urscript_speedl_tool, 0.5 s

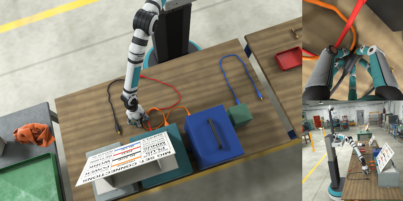R -225 1470 381, 7 96 -26, -100 8 1, 39, tips 0 -28 147, 28 -9 147, 16 22 146, -16 22 147, -26 -9 146. Base. Camera 1490, -9 94 33, 99 10 0

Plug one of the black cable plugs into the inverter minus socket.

speedl(in_tool([-0.003, 0.002, -0.012, 0.15, 0.48, 0.00]), a=5)
rq_move(191)
set_thumb([0.000, -0.002, 0.000])
set_index([-0.003, 0.001, 0.001])
set_middle([0.000, 0.000, 0.000])
set_ring([0.000, 0.000, 0.000])
set_little([-0.002, 0.000, 0.000])
set_base([0.000, 0.000, 0.000])
